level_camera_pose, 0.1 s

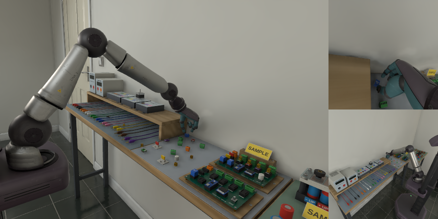R 136 331 926, 0 98 18, 98 -4 21, 13, tips 15 27 125, 15 67 125, 7 43 75, -10 40 66, -21 39 60. Base. Camera 375, 1 24 97, 100 -6 0
R534583481500598518598496521013t500500500i500500500m500500500r500500500l500500500 B500500500

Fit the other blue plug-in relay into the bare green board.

R534584482500598518598496521014r500500499
